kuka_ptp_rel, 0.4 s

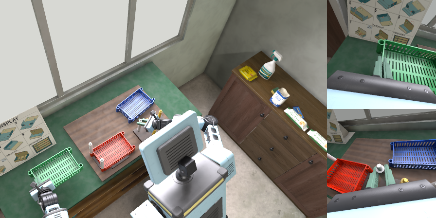R joints 82 45 -61 122 -147 65 48, 574 -131 959, 75 34 -57, 41 -91 0, 18. L joints 101 83 -83 94 68 -27 -156, 609 544 959, 83 -1 -56, -1 -100 1, 2. Torso joints 407. Base. Camera -17 516 2545, 31 -44 -84, -64 -75 16

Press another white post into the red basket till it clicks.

R: PTP_REL {A1 6.42, A2 -12.24, A3 -1.17, A4 -6.92, A5 -1.17, A6 8.04, A7 2.09}
R: GRIP(0.4)
L: PTP_REL {A1 -0.06, A2 -0.02, A3 -0.05, A4 0.01, A5 -0.12, A6 0.05, A7 0.12}
L: GRIP(0.0)
